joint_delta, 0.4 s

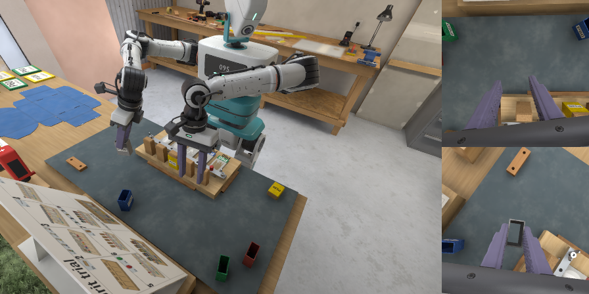R joints 107 12 -104 64 91 -95 114, 591 -143 1004, 15 -30 -94, -90 -44 -1, 27. L joints 119 21 -120 71 114 -78 50, 586 161 1021, 14 4 -99, 14 -99 -2, 50. Torso joints 346. Base. Camera 923 427 1512, -67 -35 -65, -52 85 8

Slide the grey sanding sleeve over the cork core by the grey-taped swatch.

R568393472514652416818496 L469563461434429570457500 B500500500
